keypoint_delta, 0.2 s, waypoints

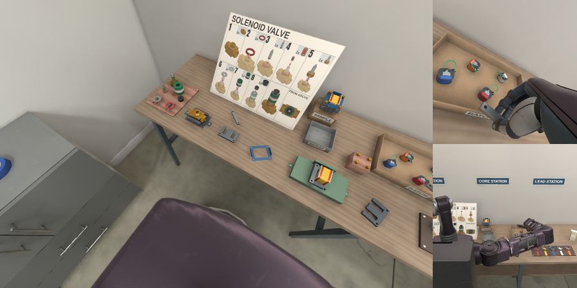R 632 465 106, 0 100 0, 87 0 50, 7, tips 13 28 105, 20 47 105, 5 48 105, -8 36 47, -18 35 43. Base. Camera 1236, 0 87 50, 100 0 0

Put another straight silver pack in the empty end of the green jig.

R499499500507500503494500496t502515496i498492497m500494497r500500500l500500500 B461524500
